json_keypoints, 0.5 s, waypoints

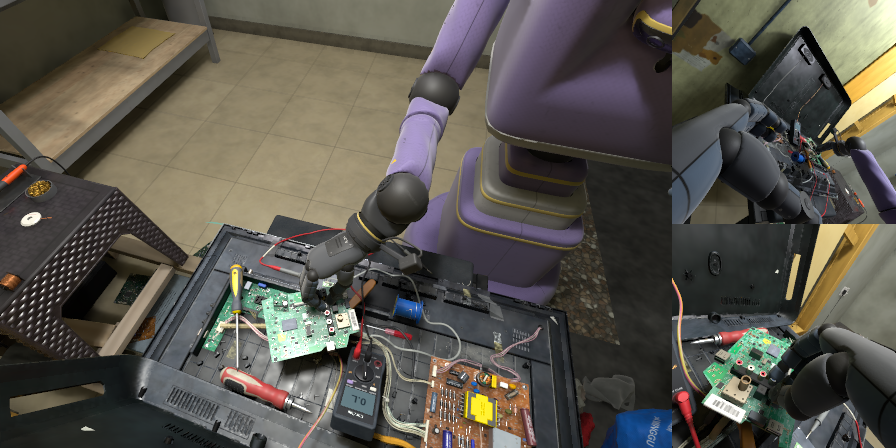R 605 -420 130, 30 -1 -95, 44 -88 15, 1, tips 17 32 105, 26 49 106, 7 49 106. L 355 89 220, -5 -100 -3, -100 5 8, 83, tips 17 11 104, 26 -92 107, 7 -92 107. Camera 809 -344 626, -57 -17 -81, -28 96 0
{"right": {"points": [569.0, -418.6, 244.0, 600.7, -410.4, 128.1, 610.2, -429.2, 131.3], "thumb": [16.9, 32.0, 104.6], "index": [26.3, 48.9, 106.3], "middle": [7.2, 48.9, 106.3]}, "left": {"points": [361.8, 208.6, 223.0, 304.4, 91.5, 223.8, 406.5, 86.3, 215.4], "thumb": [16.8, 10.8, 104.2], "index": [26.3, -91.7, 106.6], "middle": [7.2, -91.7, 106.6]}}

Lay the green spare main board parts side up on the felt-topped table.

{"right": {"points": [414.0, -514.9, 240.5, 447.4, -519.3, 125.0, 449.6, -538.9, 128.1], "thumb": [22.1, 66.1, 83.4], "index": [26.3, 23.9, 89.7], "middle": [7.2, 34.9, 98.7]}, "left": {"points": [362.0, 208.6, 222.8, 304.6, 91.4, 223.5, 406.7, 86.2, 215.3]}}
